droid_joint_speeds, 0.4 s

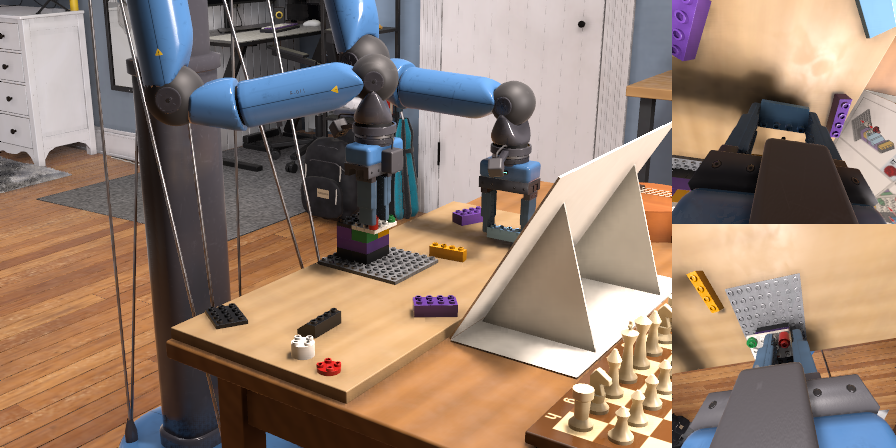R joints -34 -1 103 0 -102 34, 359 -24 113, 0 0 -100, -1 -100 0, 24. L joints 0 9 79 0 -88 92, 478 213 50, 0 0 -100, 100 2 0, 63. Torso joints 756. Base. Camera 1198 -1174 561, -59 74 -31, 78 62 -1

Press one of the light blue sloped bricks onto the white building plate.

[0.28, 0.19, -0.07, 0.00, -0.12, 0.23, 0.31, -0.21, -0.15, 0.61, 0.00, -0.46, -0.85, 0.44, 0.000, 0.000, 0.000, 0.000]
